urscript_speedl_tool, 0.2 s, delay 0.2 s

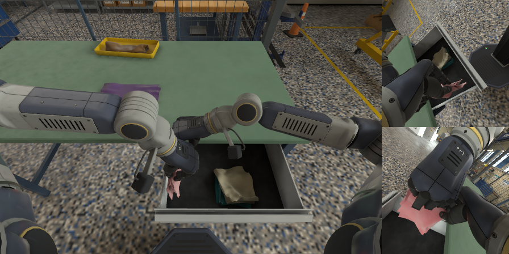R -40 450 263, -31 95 0, -95 -31 1, 0, tips 16 36 125, 21 52 126, 4 49 126, -13 47 122, -28 49 109. L -39 451 178, -28 96 0, -96 -28 0, 4, tips 14 -31 125, 21 -47 124, 4 -53 126, -12 -48 122, -28 -49 110. Base. Head 0 52. Camera 1370, 0 79 61, 100 0 0

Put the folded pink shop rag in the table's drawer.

speedl(in_tool([0.008, -0.042, 0.124, -0.15, 0.01, 0.00]), a=5) # right
rq_move(255) # right
set_thumb([0.000, 0.000, 0.000]) # right
set_index([0.000, 0.000, 0.000]) # right
set_middle([0.000, 0.000, 0.000]) # right
set_ring([0.000, 0.000, 0.000]) # right
set_little([0.000, 0.000, 0.000]) # right
speedl(in_tool([0.001, -0.036, 0.126, -0.14, -0.03, -0.01]), a=5) # left
rq_move(255) # left
set_thumb([0.000, 0.000, 0.000]) # left
set_index([0.000, 0.000, 0.000]) # left
set_middle([0.000, 0.000, 0.000]) # left
set_ring([0.000, 0.000, 0.000]) # left
set_little([0.000, 0.000, 0.000]) # left
set_base([0.000, 0.000, 0.00])
set_head([0.00, 0.00])
